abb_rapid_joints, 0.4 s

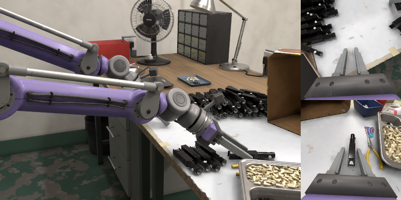R joints -6 61 93 136 -35 54, 835 -169 754, 76 -30 -57, -36 -93 0, 39. L joints -1 40 104 21 41 147, 724 109 758, 61 -25 -75, -38 -92 0, 22. Torso joints 165. Camera 322 -815 1172, 33 89 -32, 94 -35 0
T_ROB_R: MoveAbsJ [-6.3,60.7,92.9,136.4,-34.6,53.6], vmax, fine, tool0;
T_ROB_R: g_MoveTo 39.1;
T_ROB_L: MoveAbsJ [-0.7,40.3,104.3,21.4,41.4,146.7], vmax, fine, tool0;
T_ROB_L: g_MoveTo 21.9;
Set_torso [165.2];

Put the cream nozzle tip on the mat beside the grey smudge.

T_ROB_R: MoveAbsJ [-8.4,54.2,99.7,135.1,-35.9,55.2], vmax, fine, tool0;
T_ROB_L: MoveAbsJ [-0.5,37.1,101.7,21.6,41.5,146.5], vmax, fine, tool0;
